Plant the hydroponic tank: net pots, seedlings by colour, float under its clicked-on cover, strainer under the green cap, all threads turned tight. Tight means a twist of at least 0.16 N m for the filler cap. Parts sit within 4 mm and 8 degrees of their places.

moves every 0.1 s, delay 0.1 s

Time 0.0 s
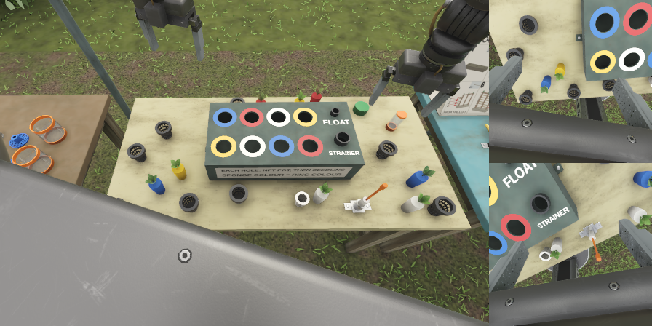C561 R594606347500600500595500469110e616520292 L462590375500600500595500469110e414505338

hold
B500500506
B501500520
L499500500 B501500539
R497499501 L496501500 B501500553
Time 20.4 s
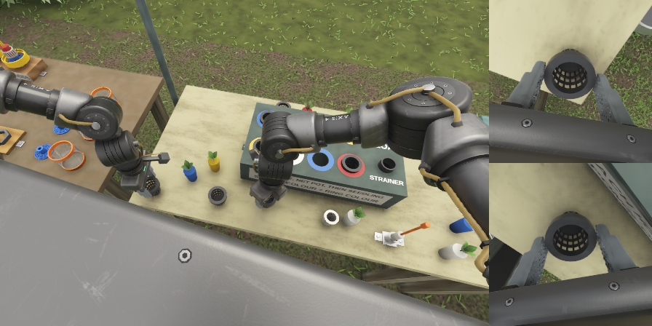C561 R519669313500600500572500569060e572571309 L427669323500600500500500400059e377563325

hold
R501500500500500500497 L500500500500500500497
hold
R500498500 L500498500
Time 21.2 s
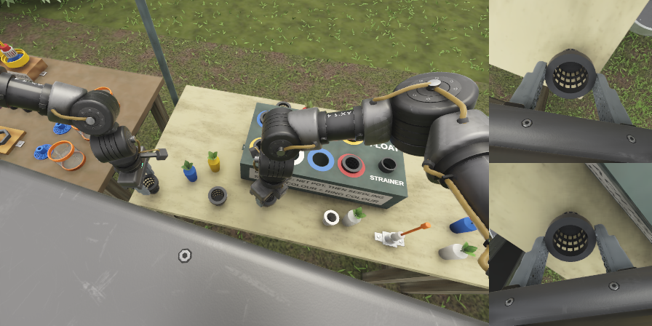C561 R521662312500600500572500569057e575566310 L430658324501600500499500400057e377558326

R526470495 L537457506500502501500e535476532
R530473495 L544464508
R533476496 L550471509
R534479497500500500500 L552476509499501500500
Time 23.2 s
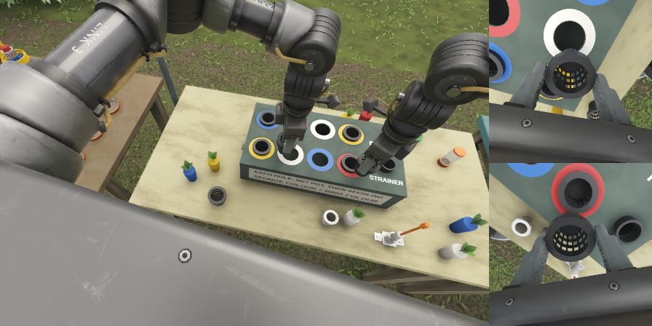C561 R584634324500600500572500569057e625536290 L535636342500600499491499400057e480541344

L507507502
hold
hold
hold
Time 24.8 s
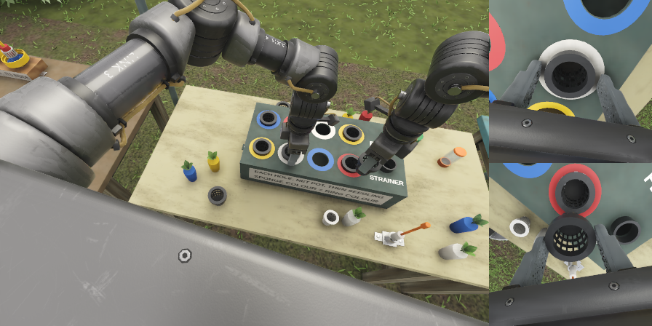C561 R583634325500600500572500569057e624536290 L537650343500600500491500400069e483551342

R480500510 L480478490500501500500e480481509
R475501513 L461486481500502500500e466485515
R472501515 L451494477499502500500e460492515
R472502514 L449500476499502500500
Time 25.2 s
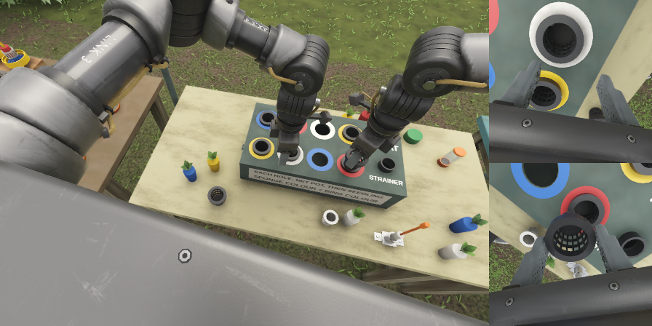C561 R572634331500600500572500569057e616538296 L521643335500600500488500401069e471545347

R473502514 L451503476
R475504513e475502514 L451507474500502501500
R478504512 L452510475500502500500
R482505510 L451513475499502500500
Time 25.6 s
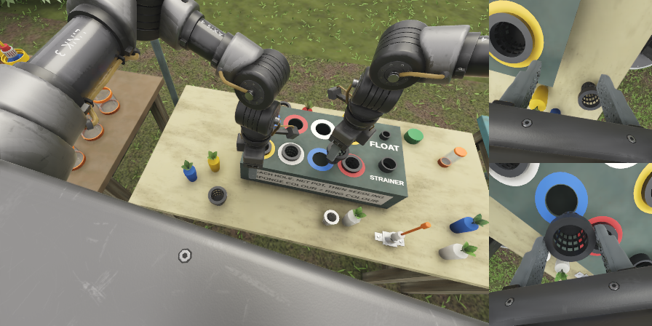C561 R563635335500600500572500569057e606538302 L503645326501600501486501401069e456547351

R486506507 L453517477499502501500
R491505504 L456520478500502501500e476518501
R497503502 L464524481500502500500e479521499
L475524486
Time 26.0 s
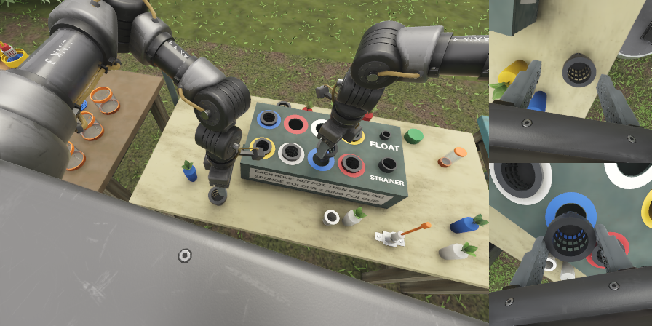C561 R559637337500600500572500569057e602541304 L485654317501600501483501401069e445556352

L485522492500501501500
L493518496
R500500500 L497511499
hold
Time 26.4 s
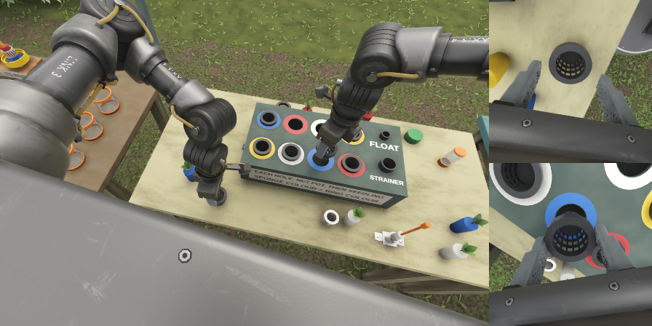C561 R559638337500600500572500569057e602541304 L481662314500600500482500402069e442563351

hold
hold
hold
R500517500 L501508500499501500497
R500533500 L502516500
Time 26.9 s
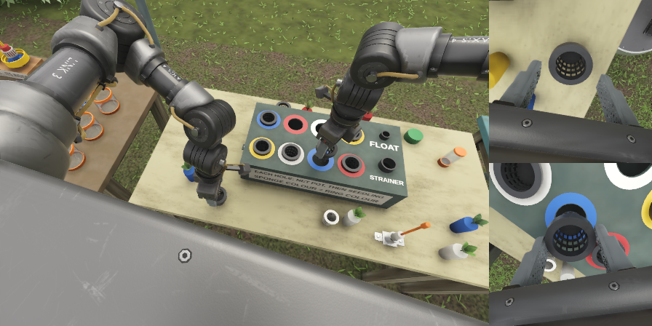C561 R559640338500600500572500569057e602542305 L481663315500600500482500402069e441564351

R501535500 L501516500
R501525500 L500510500500500499497
R500514499 L500507499
R500505499 L500505499
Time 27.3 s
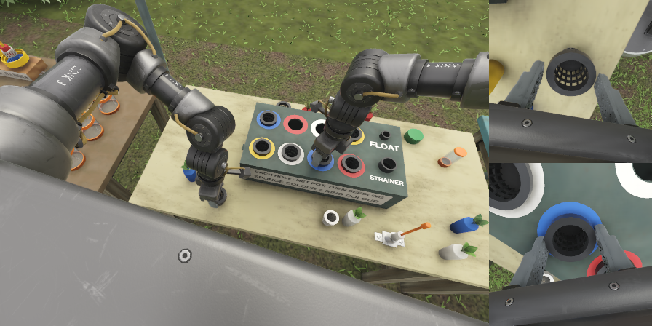C561 R559651337500600500572500569057e600551305 L481668314500600499481500402062e440568350

R500501500 L500503500
hold
hold
R500500500500500501512 L500500500500500500497
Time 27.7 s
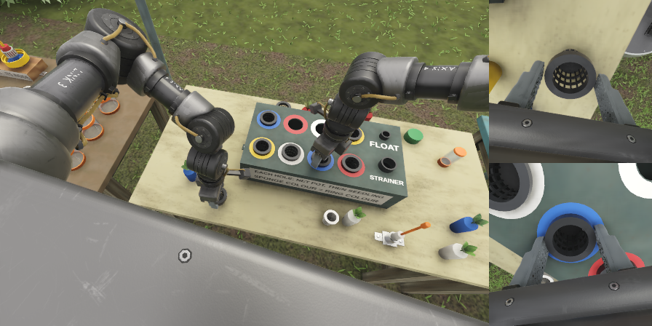C561 R559652337500600500572500569057e600551305 L481669315500600500481500402062e440569350

hold
R500500500500500500500
L500500500500500500497
L500500500
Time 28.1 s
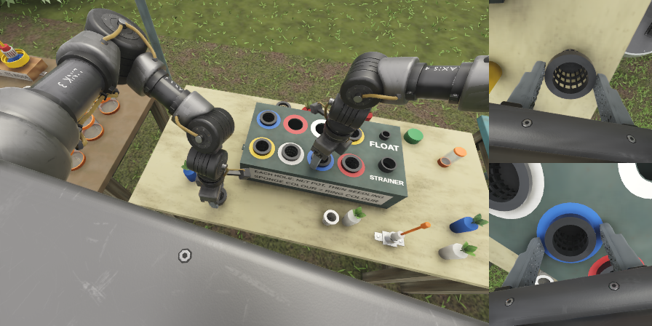C561 R559652338500600500572500569069e600551305 L481669315500600500481500402057e440569350

L500500500500500500497
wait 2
R500498500 L500498500
R500487500 L500488501
R504477499500499500497e506481498 L501477503
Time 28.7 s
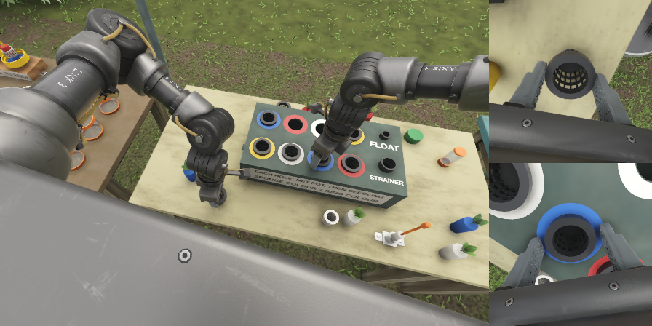C561 R559651337500600500572500569069e601550305 L481668315500600499481500402057e440568350

R522478495500498500500e520480491 L504465509
R542488491500497500500e534485484 L506458515
R555497489500497500497e542492478 L507455520
R556501489500496500500e538495477 L508455521
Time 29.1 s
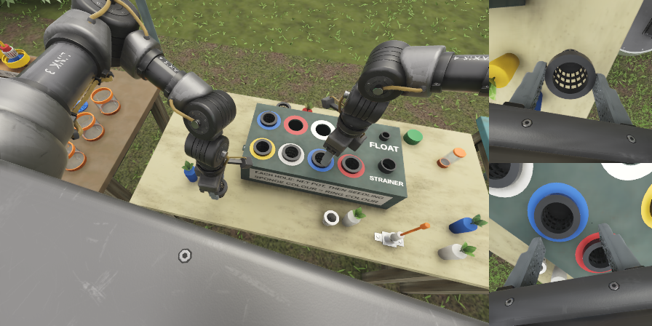C561 R574644335500600500570500572063e613544299 L483651321501600500481500402057e439553352

R549502490500496500497e533498478 L506461520
R539499493500497500500e525495482 L505468516
R528497494500498500497 L503477512
R520496496 L502483509
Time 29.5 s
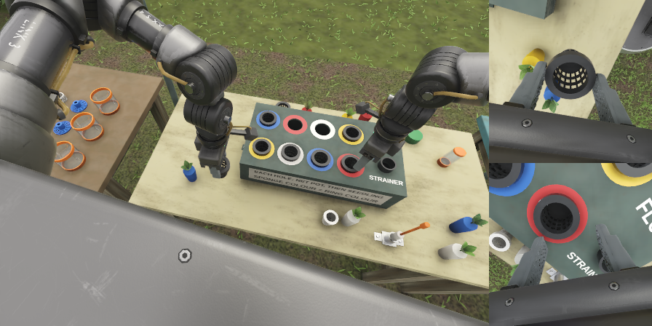C561 R590645332500600500566500575056e624542291 L485638327501600500481500402057e437540352

R511499497500499500497 L501492505
hold
R500500500500500500497
hold
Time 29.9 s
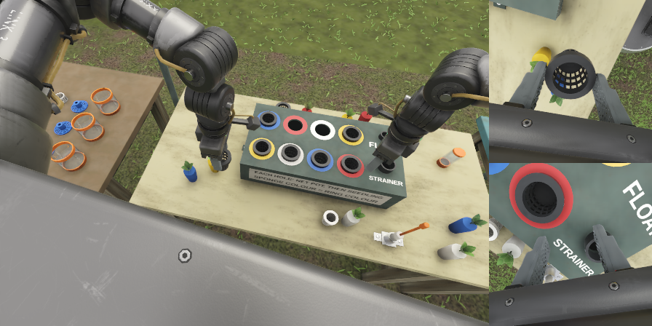C561 R594644331499600500565500576050e626542290 L485635329500600500481500402057e436538352

hold
hold
B502500496
B506500483
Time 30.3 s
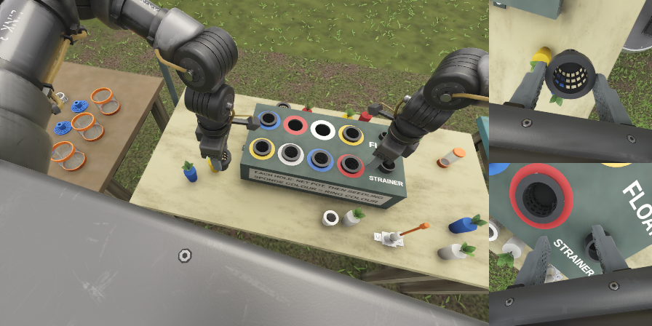C561 R594644331499600501566500575051e626542290 L486635329500600500481500402057e437539352

R501500500499500500497 L501500501 B512500465
R503501500 L503500501 B518499449
R504502500500500500500 L504500501500500501500 B522499438
B523499435
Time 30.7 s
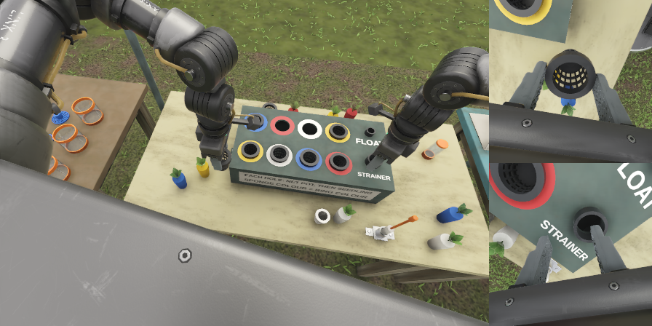C561 R594644331500600500566500575048e629542288 L486635329501600500481500402057e442539355

B521499439
B519499447
B514499460
R498498500 B508500478
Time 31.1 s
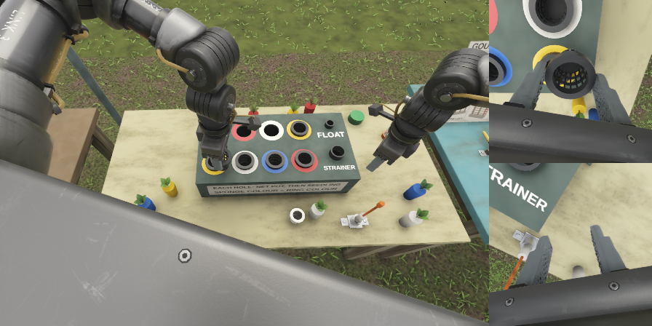C561 R594644330500600500566500575048e627542288 L486635329500600500481500402057e439538353

R498499501
L497499499
hold
hold
